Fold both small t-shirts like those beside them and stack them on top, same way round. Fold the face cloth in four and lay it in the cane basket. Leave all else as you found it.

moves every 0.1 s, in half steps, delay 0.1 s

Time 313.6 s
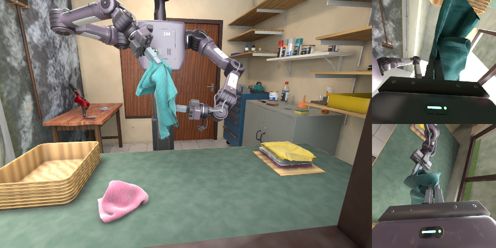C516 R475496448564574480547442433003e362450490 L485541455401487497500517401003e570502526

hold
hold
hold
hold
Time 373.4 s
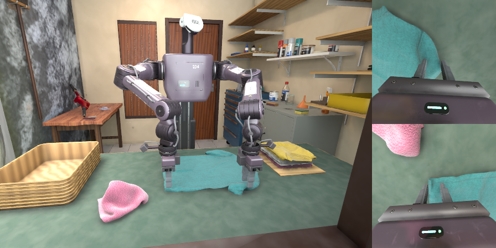C516 R485611414500600501487499599030e439510462 L563611415500600501514501401037e579513482

R500522503 L501518504
R500514503 L500512506
L500504506
L500500506
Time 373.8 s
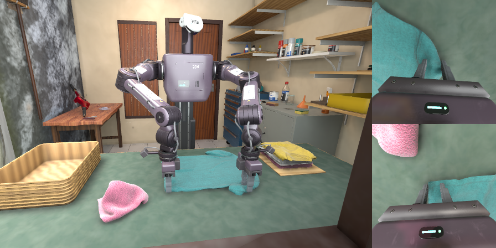C516 R485615414500600501487499599030e440512462 L563614414500600500514500401037e578515482

R500498503
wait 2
R500500503 L501500504
R500502503 L501504504
R500502503 L500506506
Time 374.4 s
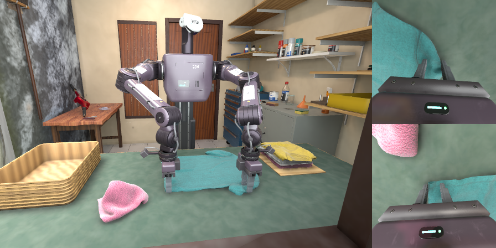C516 R485615414500600501487499599030e440512462 L563615414500600500514500401037e577516482

L500504506
R500502503 L501504507
L501504507
R500502503 L500504506
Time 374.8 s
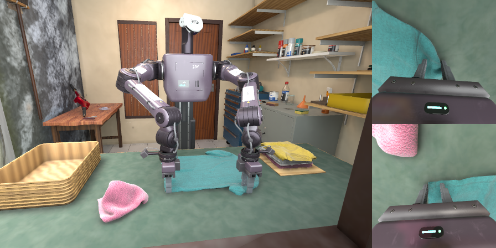C516 R485616414500600501487499599030e440513462 L563615414500600500514500401036e577516482

L500506506
R500504503
hold
hold
hold
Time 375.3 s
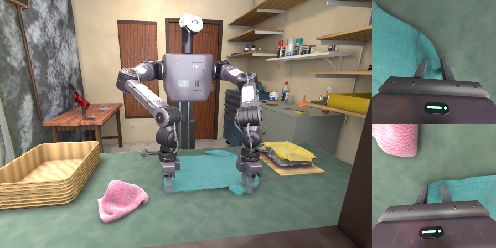C516 R485616414500600501487499599030e440513462 L563615414500600500514500401036e576517481

R500502503
R500502503500500500495 L501506507500500500495
R500502506 L500506508
R498504507499500499490 L499506511500500500490
R500504508 L499506514
R498502510500500500490 L499506514500500500490
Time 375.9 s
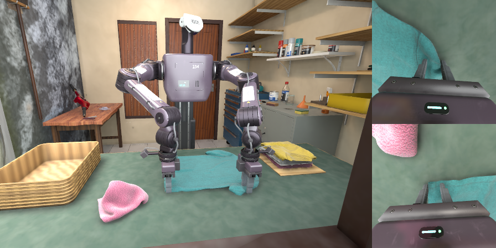C516 R485616415500600500487500599020e439513462 L563615416500600501514501401025e578516482

R498502507499500501496 L501506510500500500494
R498504507499500501492 L499506511500500500490
R498504507500500500500 L499506511
R498504507500500500497 L501506510499500499495
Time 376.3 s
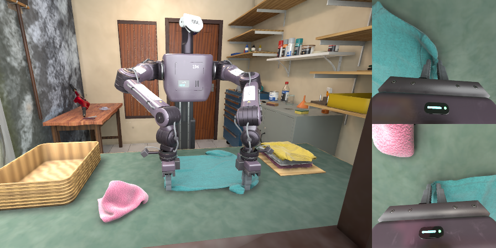C516 R485616416500600500487500599012e438513463 L563615417500600500514500401015e580516482

R497504508 L499506511500500500500
R498506507500500500497 L499506511500500500496
R498506510 L499506511
R498504510 L499506511
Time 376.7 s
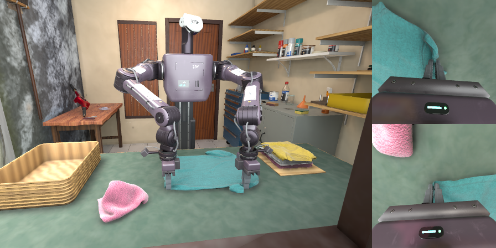C516 R485616416500600500487500599004e437513463 L562615418500600500514500401006e582516483

R497504511 L501506513
R497506511 L499506514
hold
R497504508
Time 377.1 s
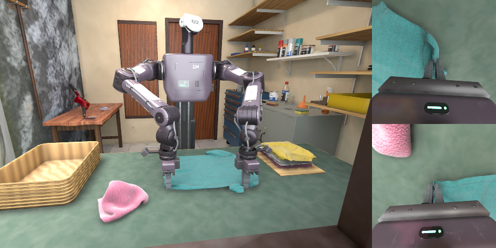C516 R485616417500600500487500599004e436512463 L562615419500600500514500401006e584515483

hold
R497506506
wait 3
R497502506 L502500509500500500500
R497498506497500500500 L501492510497500500500
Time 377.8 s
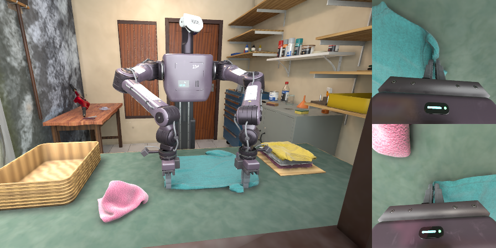C516 R485616418500600500487500599004e436512463 L562615419500600500514500401006e584515484

R497492506494500500500 L501482510494500500500
R495486507492498500500 L501474510492500500500
R495480507489498499500 L502468511490500498500
R497478508487500498500 L501464516487500498500
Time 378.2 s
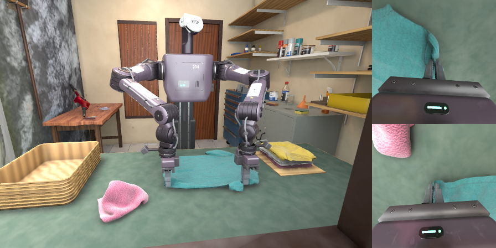C516 R484613418500600494486506599004e431511464 L562610420501600494514494401006e593512486

R498480510487500498500 L499464517486500499500
R498480513487500498500 L498466521487500498500
R498482513486500499500 L497470524487500498500
R498484513487500498500 L497474527487500498500
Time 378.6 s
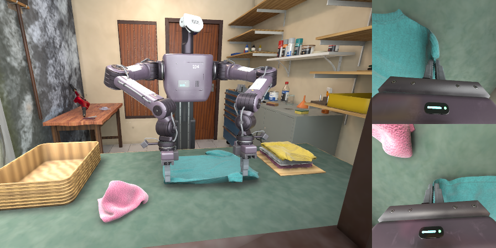C516 R484609420502599484486517598004e424509465 L562603424502599483513483402006e603509492

R496486517487500498500 L497476530487500498500
R498486518486500499500 L496480531487500498500
R498490518486500499500 L496484534487500498500
R498492518486500497500 L496488534486500499500
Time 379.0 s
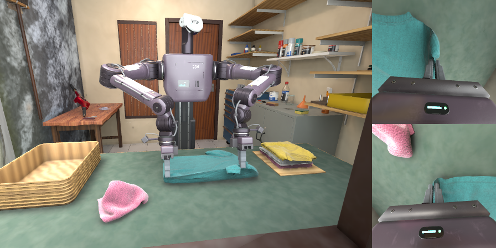C516 R484606424503596473487527595004e419508468 L561599431504596474513473405005e610507497

R498496521486500497500 L496492534486500499500e522496521
R496498522487500498500 L495498537487500498500e519496518
R496500522486500499500 L495502537487500498500
R498502521485500498500 L495506537487502498500
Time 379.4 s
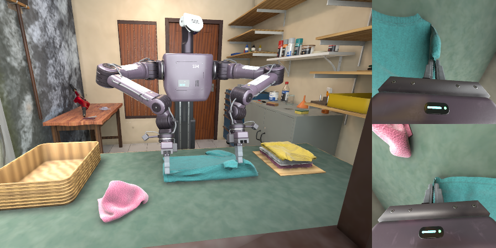C516 R483606428505593463487537592004e414508470 L560598439505593464513463408005e615507502

R498506518485500498500 L496510534485500498500
R498508518485500498500 L496514534485500498500
R498510518486500497500 L496518528485500498500
R498510515486500497500 L497522524485500498500
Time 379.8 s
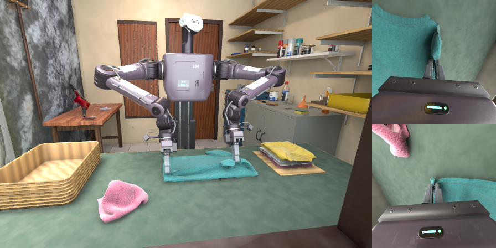C516 R483608432506588453488547587004e411510472 L559601445506588453512453413005e619510507

R498514513485500498500e497508503 L496528522485500498500
R498516510485500498500 L496530517485500498500
R498516507486500499500 L499528511486500499500
R498514507487500498500 L500524508489502499500e498506504
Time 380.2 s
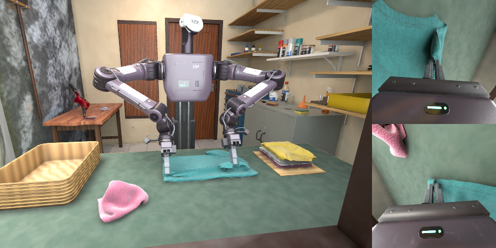C516 R482611434507582444489557581004e410512473 L559608449508582444511443419005e620514510

R500510506490500498500 L500518506490500498500
R498506504494500500500 L500510503493500498500
R499504501 L498506504
hold
